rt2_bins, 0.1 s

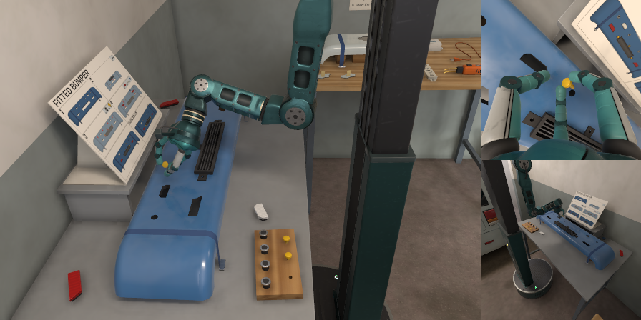R 474 17 168, 54 2 -84, 18 -98 9, 26, tips 0 -29 153, 21 12 154, -9 5 150. Base. Camera 168 988 845, 8 -82 -56, -100 -6 -6

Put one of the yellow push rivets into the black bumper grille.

0 127 128 132 134 105 123 216 128 128 128 128 128 128 128 128 128 128 128 128
